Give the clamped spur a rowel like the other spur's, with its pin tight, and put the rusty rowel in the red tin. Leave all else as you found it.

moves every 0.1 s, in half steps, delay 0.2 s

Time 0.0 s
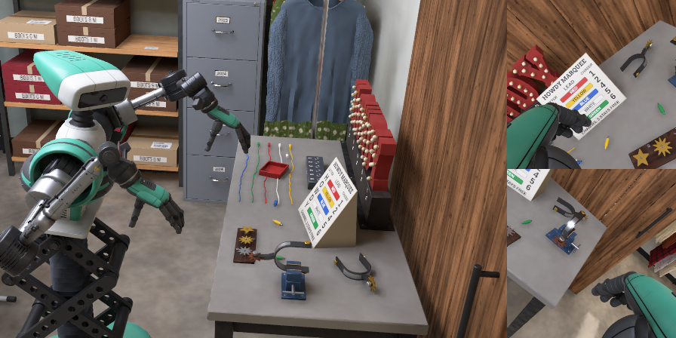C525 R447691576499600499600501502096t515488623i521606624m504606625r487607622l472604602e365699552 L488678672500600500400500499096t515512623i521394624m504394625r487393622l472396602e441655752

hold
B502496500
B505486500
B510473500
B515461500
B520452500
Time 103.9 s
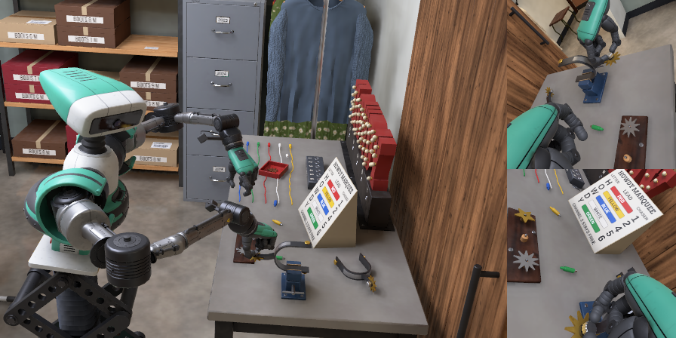C525 R512730603505600505570493571004t517533606i519559608m507545563r490541557l478541551e441679517 L499712665500600500442500581034t515487609i515419610m506457574r490460566l479461560e433684748

R496502501500598497500
R496502501499606498500
R494502502500612500500e572486578
R495502504500614500500
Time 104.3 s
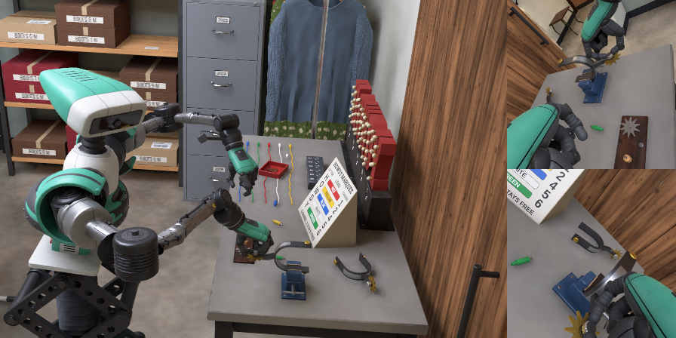C525 R511730603507600501599493513004t518533606i519559608m506545562r490543556l478542551e445677520 L499712665500600500442500581034t515487609i515419610m506457574r490460566l479461560e433684748

R495502504499614498500e569492599
R497502505497612500500i501491496e560474610
R498502504497590500500t501503498i500495498e540462592
R498500504497554500500t500499500i500499500e518468555
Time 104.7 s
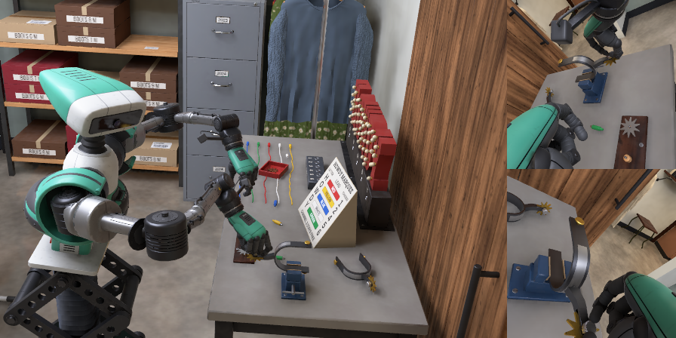C525 R510730602505600497577494436004t518533606i519559608m506545562r490543556l478542551e459675537 L499712665500600500442500581034t515487609i515419610m506457574r490460566l479461560e433684748

R498500501500496500500i500501500e497470508
R502502499500436500500t500498500i500502500e472474453
R502500499499400498500t500497501i500502500
R500500497499388498500t500496500i500503499
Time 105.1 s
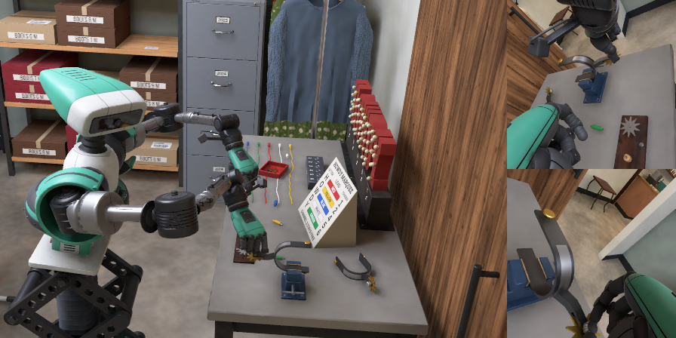C525 R510730603504600495562493422005t518533606i519561608m506545562r490543556l478542551e463668548 L499712665500600500442500581034t515487609i515419610m506457574r490460566l479461560e433684748

R503498497500386500500t500496500i500506499m500499505r500498503l500500502
R503498497500386500500i499505500m500498507r500498506l500499503
R502498499499392498500i499502500m500499508r500499504l500499503
R502498499502402499500m500500506r500499503l501498505e446516446
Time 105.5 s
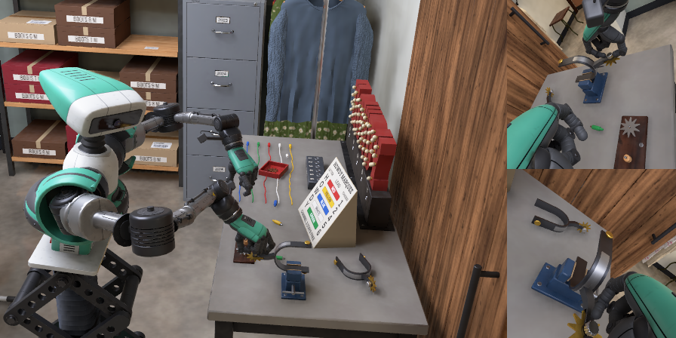C525 R511731603506600499599494491012t518528606i519566607m507544565r490542557l478542552e452668530 L499712665500600500442500581034t515487609i515419610m506457574r490460566l479461560e433684748

R503498500502410499500m500500505r500500502
R504498499502416499500l501499504
R504498499500420500500r500500502l500500502
R504498499501420502500r500500502
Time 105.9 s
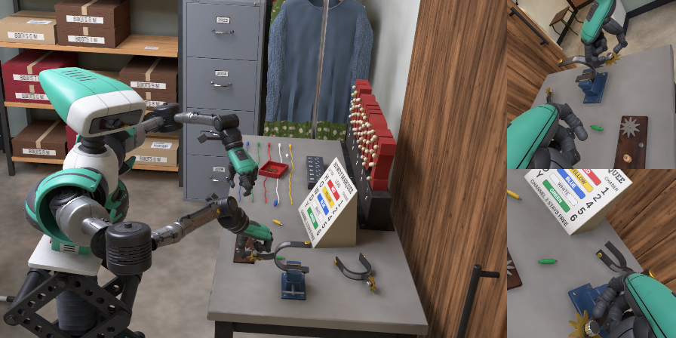C525 R511731603505600503582494557013t518527606i518566607m506543573r491541562l479539557e441672518 L499712665500600500442500581034t515487609i515419610m506457574r490460566l479461560e433684748

R504498502503418500500l500500501e520542511
R503500503503414500500r500500503e532560522
R500500503501406502500t500505501i500496501
R500502503500396500500
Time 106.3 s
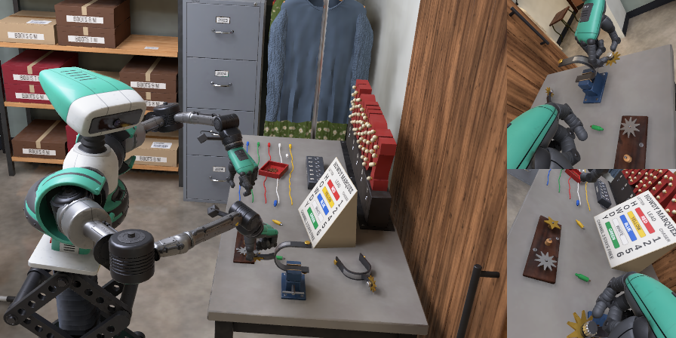C525 R511730603503600506537494593013t518527606i518566607m506543574r491541564l479539559e443677518 L499712665500600500442500581034t515487609i515419610m506457574r490460566l479461560e433683748

R501498504500390500500t500504500i501495500
R498498504498386501500t500502500i501495500
R498498504498386501500e569496612
R498498501497388500500t500497500i500499500
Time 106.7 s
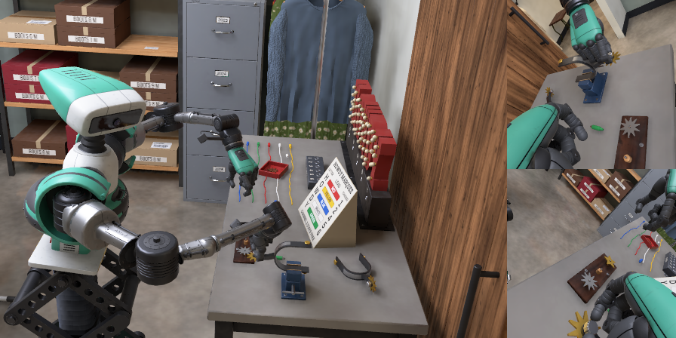C525 R511730604498600507463493593006t518532607i518562608m507543574r491540566l479539559e454686530 L499712665500600500442500581034t515487609i515419610m506457574r490460566l479461560e433683748

R498498501497410500500t500501498i500497498m500500499r500500498l500500499
R498498501497446500500t500505496i501494496m500500497r500500497l500500497
R499498498497476500500t500508496i501492495l501500497
Ri501494497m500500497r499500497
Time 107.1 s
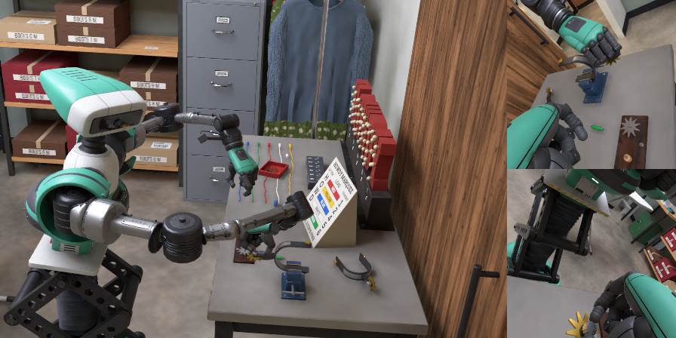C525 R511730604494600505412492547005t518531606i518559607m507543573r491540565l479539559e466685551 L499712665500600500442500581034t515487609i515419610m506457574r490460566l479461560e433684748

R500498497t501509497i502491497m500500497r499500497l501501498
Ri502491496m500500497l500500498
Rm500500497r500500497l500500498
R500500497497528500500m500500497l500500498e492496472
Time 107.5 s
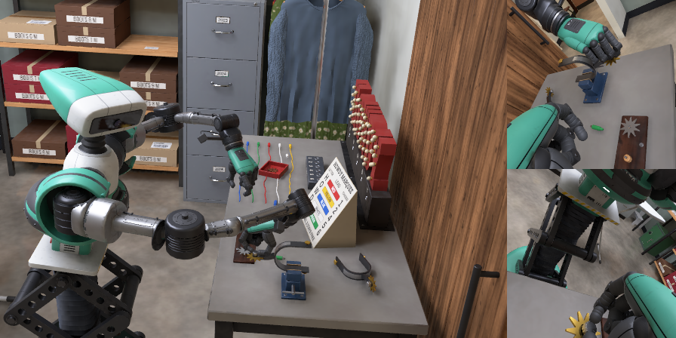C525 R511730604494600504409493541003t518533606i519559608m507543569r490540562l479540556e467685555 L499712665500600500442500581034t515487609i515419610m506457574r490460566l479461560e433684748

R502502496499572498500
R500502494500604500500t501509495m500500497r500501497l500501498
R500502494503614500500e437504383
R500502494503614500500
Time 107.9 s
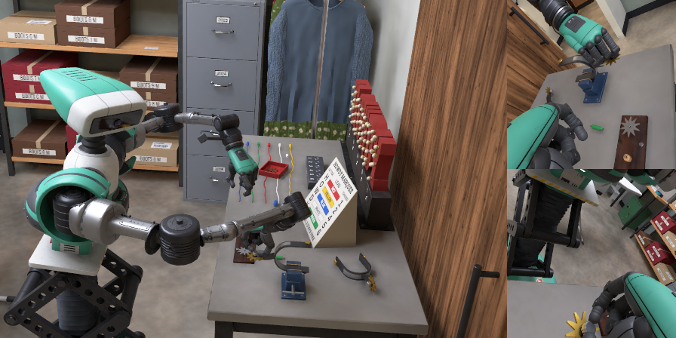C525 R511730604496600504428494569003t518533606i519559608m507543566r490540559l479540553e465685548 L499712665500600500442500581034t515487609i515419610m506457574r490460566l479461560e433684748

R498502494503614500500m500501498r500501499l500501499
R496502495503610500500e429484421
R496502495500602500500
R496502495500594500500m500501500r500501499
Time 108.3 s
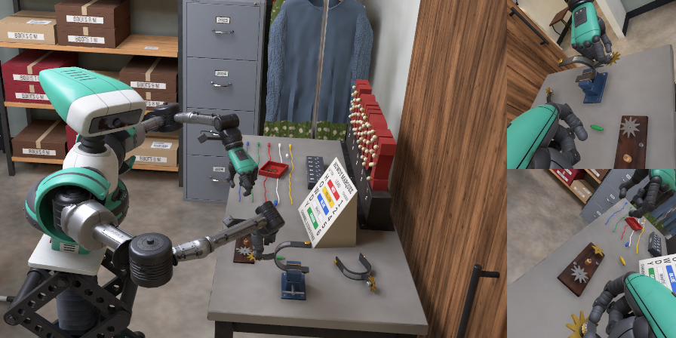C525 R512730604500600506501494600003t517533606i519559608m507544563r490542557l478541552e452685526 L499712665500600500442500581034t515487609i515419610m506457574r490460566l479461560e433683748

R496502498502590499500
R496502498502586499500
R494504500502586499500
R494504500502588499500
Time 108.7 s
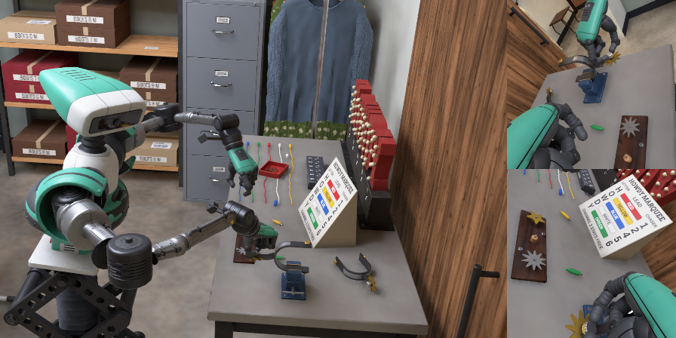C525 R512730603504600504563494577004t517534606i519559608m507545563r490542556l478542551e442680517 L499712665500600500442500581034t515487609i515419610m506457574r490460566l479461560e433684748

R496502501502592499500
R496502501502600499500
R496502501500608500500e565490563
R495502504500612500500
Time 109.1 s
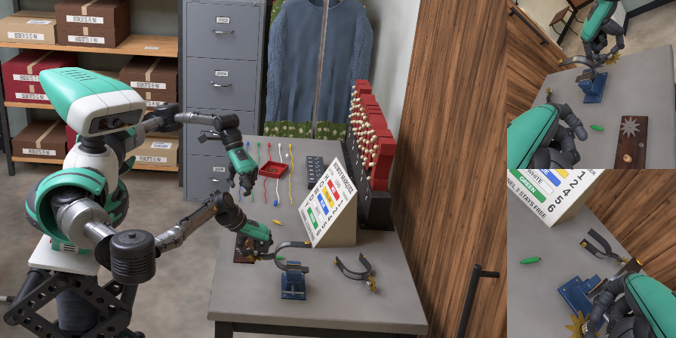C525 R511730603506600502597493524004t518534606i519559608m507545563r490543556l478542551e443678519 L499712665500600500442500581034t515487609i515419610m506457574r490460566l479461560e433684748

R495502504499614498500e575492596
R495502504500614500500e567486606
R497502505498606501500t501506497i500492497e552466603
R498500504497574500500t500502499i500497499e531462579
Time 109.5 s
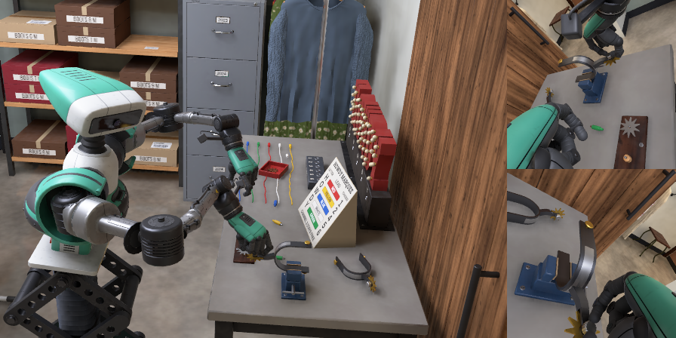C525 R511730602506600497584493446004t518534606i519559608m507545563r490543556l478542551e457676534 L499712665500600500442500581034t515487609i515419610m506457574r490460566l479461560e433684748

Rt500499500i501500500e511468541
R500500500500472500500t500498500i501501500e487470485
R502502499500420500500t500497500i500502500
R500500497500392500500t500497500i500503500
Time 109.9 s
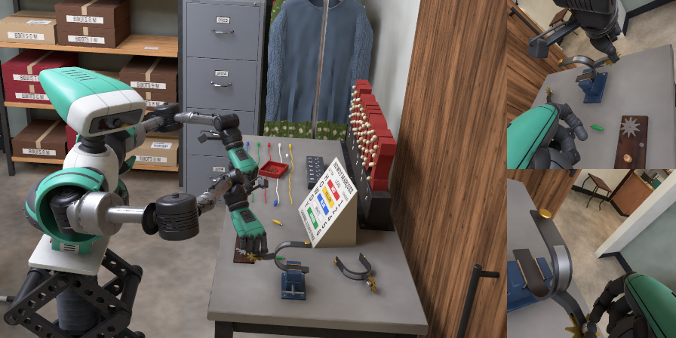C525 R510730603504600494556493417005t517533606i519560608m507545563r490543556l478542551e464670549 L499712665500600500442500581034t515487609i515419610m506457574r490460566l479461560e433683748

R500498497500386500500t500495500i499506499m500499502r500499501l500499501
R502498499499386498500t500497500m500499505r500497503l500500503
R503498500499388498500i499503500m500498507r500498506l501498505e431518420
R503500500500396500500m500499507l500499503
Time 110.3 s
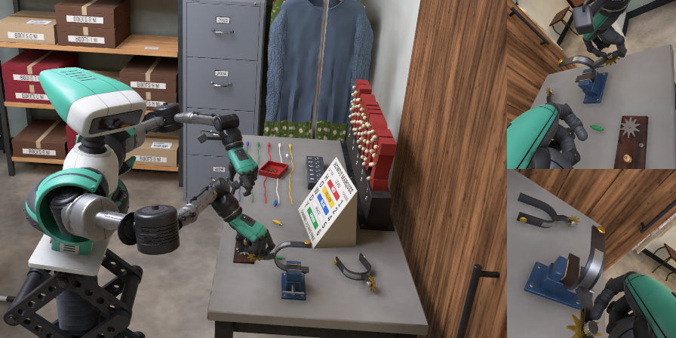C525 R511731603506600498597494479012t517528606i519565608m507544564r490542557l478541552e454669532 L499712665500600500442500581034t515487609i515419610m506457574r490460566l479461560e433684748

R502498499503404500500m500500506r500500503l501498503
R502500499503412500500r500500502l501499503
R504498499502418499500r500500502
R504498499502422499500r500500502
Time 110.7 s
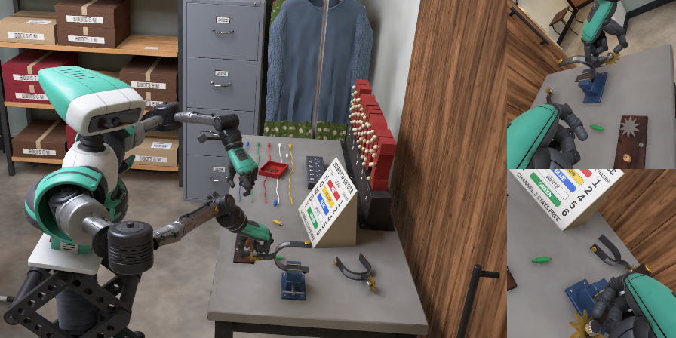C525 R511731603505600503587494550013t517528606i518567608m507543573r490540562l478539556e442672519 L498712665500600500442500581034t515487609i515419610m506457574r490460566l479461560e433683748

R503498500500420500500m500500501r500500502l500500502
R503496503501416502500r500500502l500500501e527552516
R501498504501412502500t500502501i500497500
R501502502501402502500t500505501i500495500
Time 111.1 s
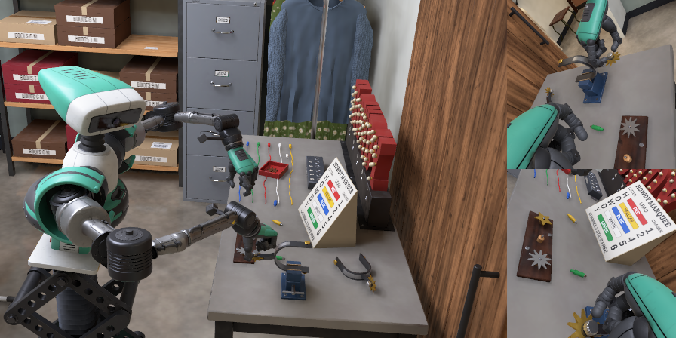C525 R511730603504600505545494589013t517528606i518567608m507543574r490540565l479539559e442676518 L499712665500600500442500581034t515487609i515419610m506457574r490460566l479461560e433683748

R503498503501392502500i500495500
R498500504501388502500t500503500i500495500
R497498505500386500500i500496500
R498498504497386500500t500501500i500499500
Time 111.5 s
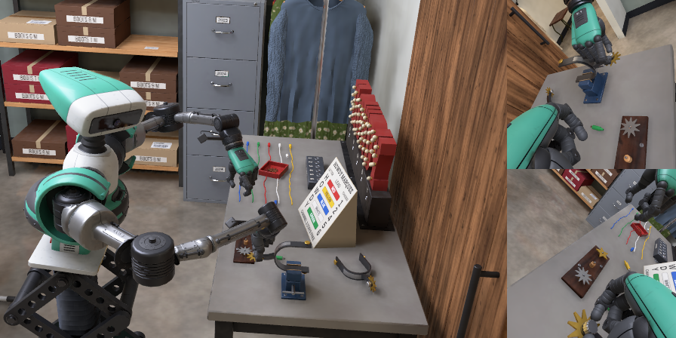C525 R512730604499600507475493597006t517532607i518562608m507543574r490540566l479539559e452685527 L499712665500600500442500581034t515487609i515419610m506457574r490460566l479461560e433683748

R498500501496392501500t500500498i500497498m500500499e555488616
R498498501497424503500t500504497i501494497m500500497r500500497l500500498
Rt501507495i502491495l501500497
R500498497497530500500t501507497m500500497r500500497
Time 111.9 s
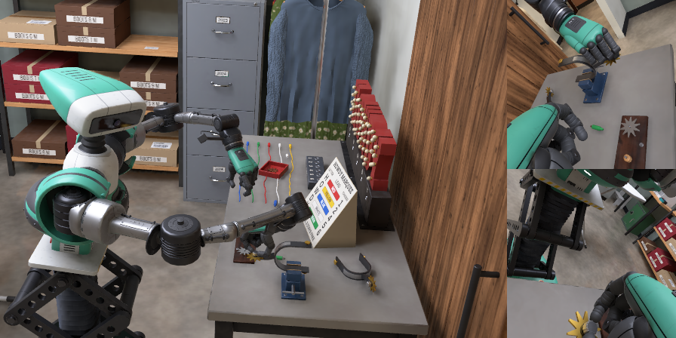C525 R511731604494600505414493551005t518532606i518560608m507543574r490540566l479539559e465685549 L499712665500600500442500581034t515487609i515419610m506457574r490460566l479461560e433684748

R499502496499582498500t501509497i502491496m500500497r500500497l501501497e468506414
R500502494500608500500m500500497r500500497
R498502494501614502500m500500497r500500497l500500498e435502387
R498502494501614502500m500500497r500500497l500500498
